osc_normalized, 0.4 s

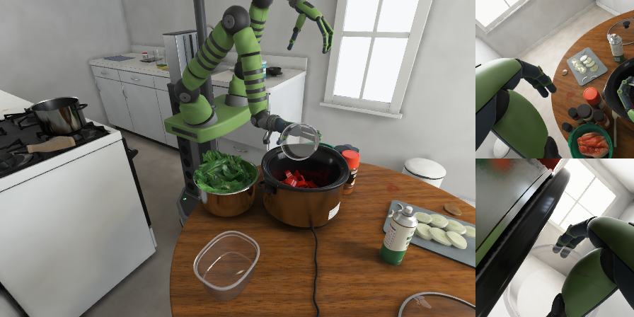R 671 -324 1017, 61 -79 8, 79 61 -1, 117, tips 15 -25 142, 23 106 144, 6 106 144. L 579 -97 1277, 0 0 -100, -100 0 0, 118, tips 15 27 141, 23 -110 144, 6 -110 144. Camera 977 -1070 1430, -52 68 -52, 81 59 -4

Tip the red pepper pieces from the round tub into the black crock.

[0.000, -0.001, -0.007, 0.000, 0.000, 0.000, -0.73, 0.000, 0.000, 0.000, 0.000, 0.000, 0.000, 0.000, 0.000, 0.000, 0.000, 0.000, 0.000, 0.000, 0.000, 0.000, -1.00, 0.000, 0.000, 0.000, 0.000, 0.000, 0.000, 0.000, 0.000, 0.000]
